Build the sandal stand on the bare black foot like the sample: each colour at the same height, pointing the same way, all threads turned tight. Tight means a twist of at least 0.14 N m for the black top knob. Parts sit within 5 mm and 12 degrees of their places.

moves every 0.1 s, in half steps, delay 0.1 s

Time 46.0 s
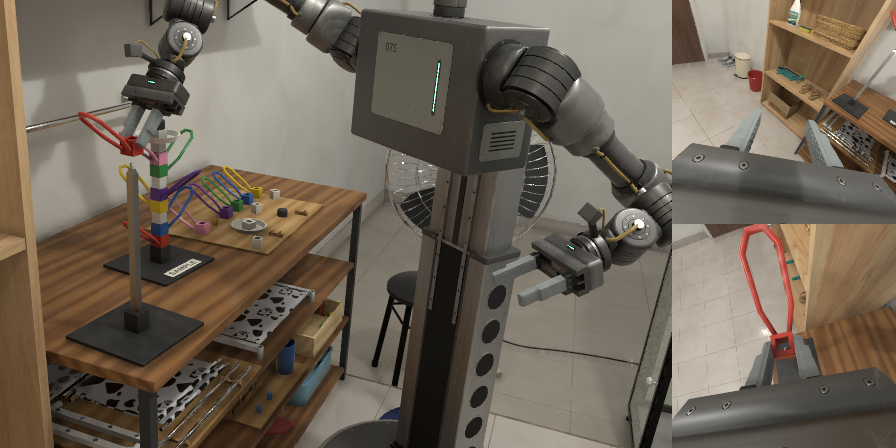C520 R411578547473575440409500541028e428490641 L570604478411533468466500594060e662591554

R499546502e476556508
R502550501e475562505
R502570501e470584509
R500590500e469606511
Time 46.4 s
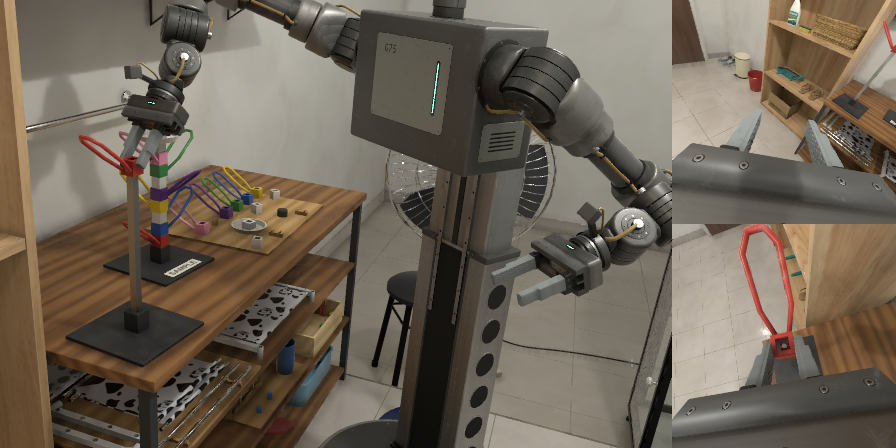C520 R411588547473575440409500541028e423502643 L570603479411533468466500594060e662592554

R497608501
R497614501
R500616500
R504616500
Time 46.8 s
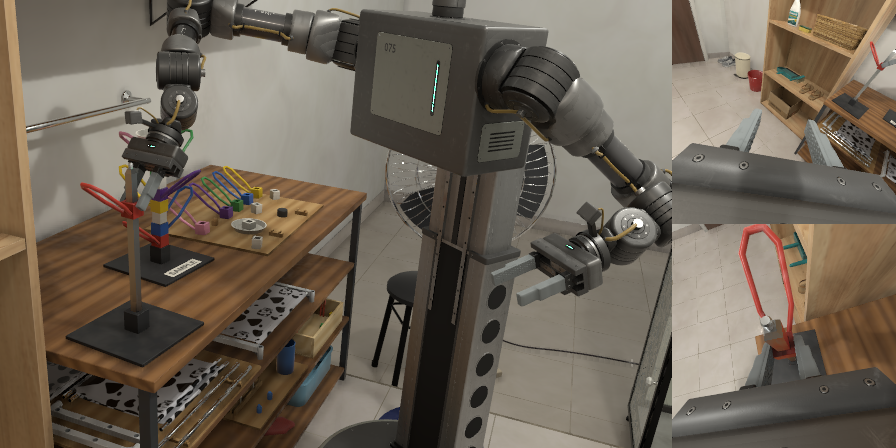C520 R411610547473576440409500541028e418523642 L570603479411533468466500594060e662592554

R503614499
R500616500e503600495
R500616500e508598495
R501614503e512588489
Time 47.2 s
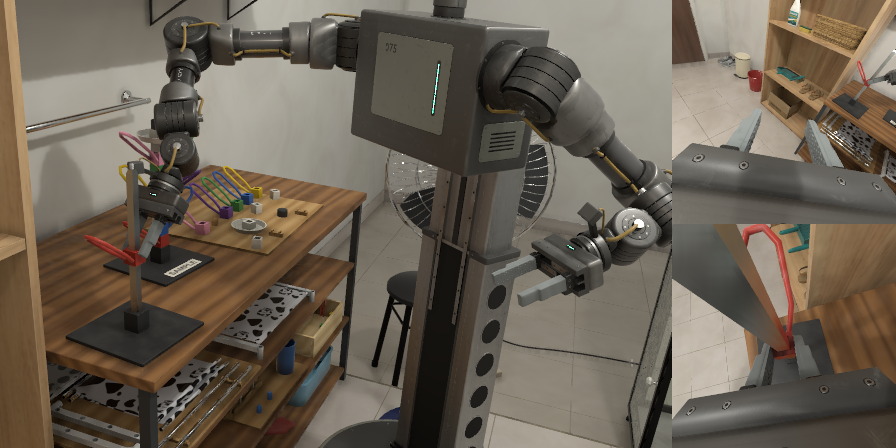C520 R411634547473576440409500541028e417542640 L570603478411533468466500594060e662592554

R500600500e514572483
R500582500e514558483
R500558500e511542486
R500536500e508524495
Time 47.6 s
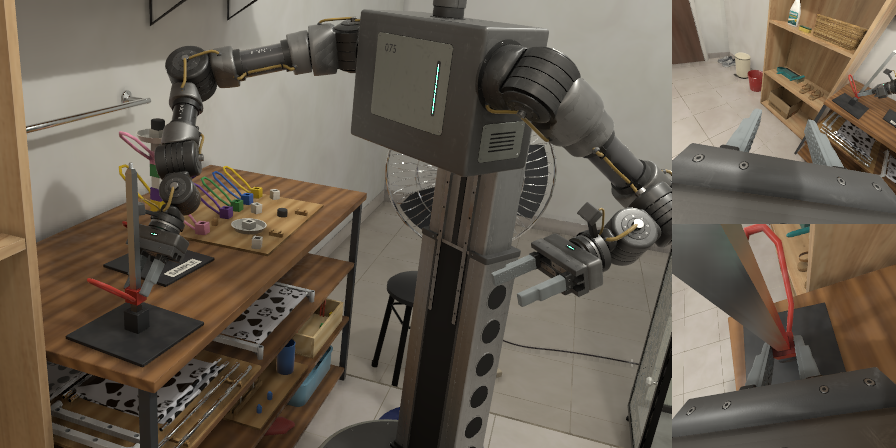C520 R411653547473575440409500541028e420557637 L570603478411533468466500594060e662592554

R500516500e503510495
hold
R499500502500498500500
hold
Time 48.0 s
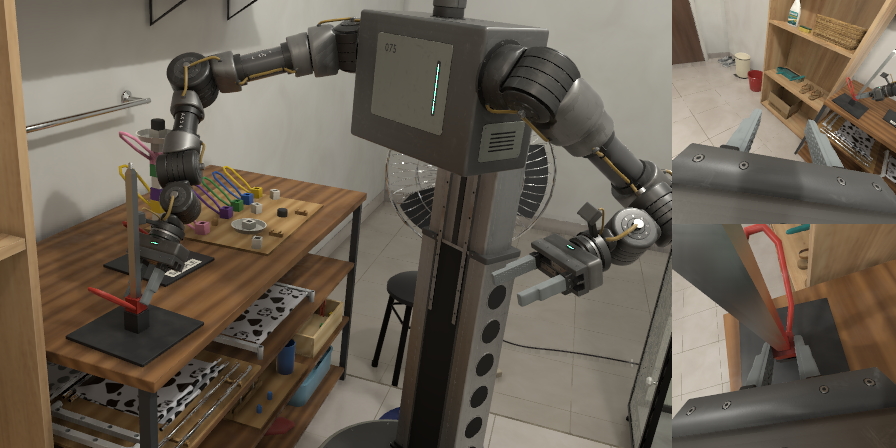C520 R411656547473575440409500541028e421561636 L570603479411533468466500594060e662592554

R500500500500500500500
R500500500500500500518
hold
hold
